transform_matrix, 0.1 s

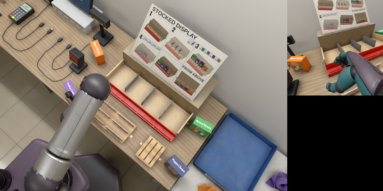R 471 210 154, 49 52 -70, 78 -62 10, 66, tips 15 6 124, 21 87 125, 4 88 125, -13 88 121, -28 90 109. Base. Camera 229 -215 1322, 31 17 -94, 61 -79 7
matrix: 0.380 0.783 0.493 0.471 0.594 -0.615 0.518 0.210 0.709 0.096 -0.698 0.154; gripper: 0.066; thumb: 0.015 0.006 0.124; index: 0.021 0.087 0.125; middle: 0.004 0.088 0.125; ring: -0.013 0.088 0.121; little: -0.028 0.090 0.109
base: 0.000 0.000 0.000

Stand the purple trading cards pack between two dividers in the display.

matrix: 0.283 0.867 0.410 0.439 0.649 -0.488 0.584 0.273 0.706 0.101 -0.701 0.152
